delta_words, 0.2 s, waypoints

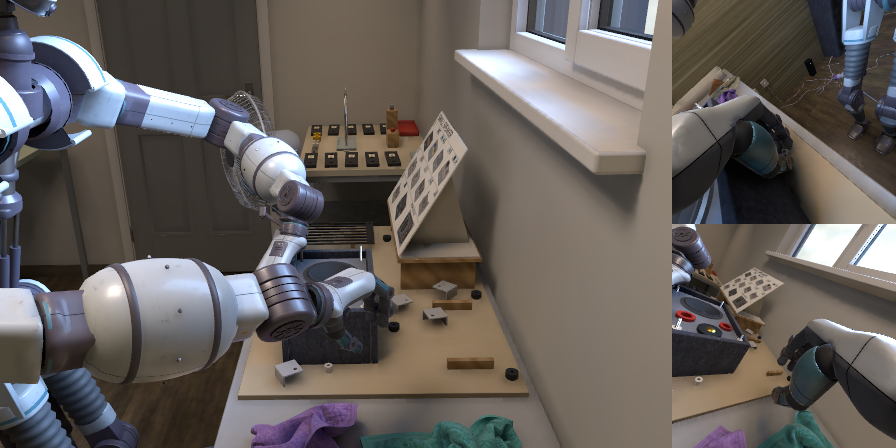R 35 553 924, 32 89 34, 60 -46 65, 40, tips 21 27 153, 33 88 155, 9 88 155. L -156 705 1278, 1 100 0, 37 0 93, 14, tips 21 -42 154, 34 -75 155, 9 -76 155. Base. Camera 1588, -1 37 93, 100 3 0

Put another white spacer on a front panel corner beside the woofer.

R right 0 close 1t500499500m500500500 L right 0 tipaway 0 close 9t500496500i500505500m500506500
